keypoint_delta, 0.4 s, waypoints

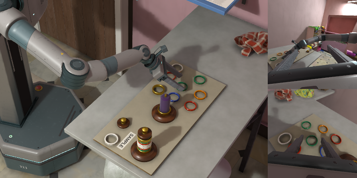R 231 1461 1456, 73 68 3, 4 0 -100, 77. L -34 1192 1771, -5 7 -100, -95 -32 2, 128. Camera 1510, 1 72 69, 100 -1 0

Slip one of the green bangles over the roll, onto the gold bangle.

R509518500501500500501500500 L500500499500500500500500500
